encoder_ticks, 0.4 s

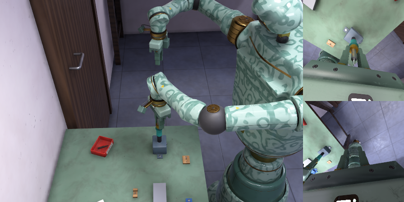R joints 107 82 -93 122 -125 119 -144, 364 -385 1079, 0 -1 -100, -58 -81 1, 26. L joints 90 -12 -98 64 117 -98 116, 447 -125 953, 0 -1 -100, 17 -99 1, 23. Torso joints 361. Base. Camera 714 790 1932, -19 -72 -67, -96 28 -4
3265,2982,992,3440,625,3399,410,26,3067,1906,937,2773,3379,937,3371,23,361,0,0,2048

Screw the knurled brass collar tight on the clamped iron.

3264,2983,992,3438,626,3398,408,26,3028,1902,992,2761,3341,882,2822,0,361,0,0,2048
